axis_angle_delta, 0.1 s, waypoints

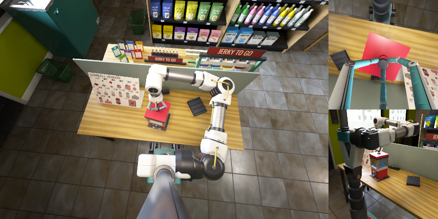R 383 58 329, 0 0 -100, 41 91 0, 30, tips 0 -23 199, 18 10 200, -18 10 200. Base. Camera 58 -3 1127, 36 1 -93, 3 -100 0

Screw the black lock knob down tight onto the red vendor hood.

position: 0.0 -0.1 0.0; rotation: -0.01 0.08 -1.00 0.3; gripper: 1.4; thumb: 0.0 0.7 -0.2; index: -0.9 -0.5 -0.3; middle: 0.9 -0.5 -0.3
base: 0.0 -0.1 0.0
